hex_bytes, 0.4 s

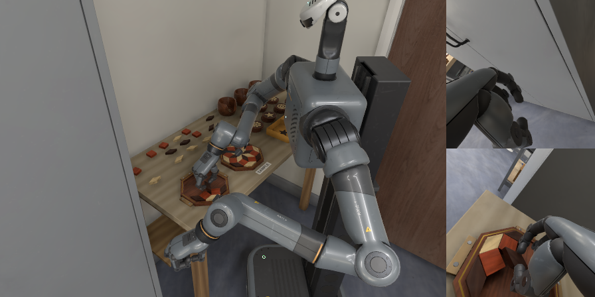R -73 834 892, 0 100 0, -77 0 -64, 8, tips 17 29 108, 25 62 110, 6 45 64, -13 42 57. L -108 763 510, 0 100 -1, 99 1 16, 13, tips 17 -26 108, 26 -67 109, 6 -44 74, -13 -40 67. Base. Camera 868, -1 59 80, 100 1 0

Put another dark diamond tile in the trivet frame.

7F08078597E680A819FFF800800800800800800800800800800800800800800800800800800DD6800800800800800800800800800800800800800800800
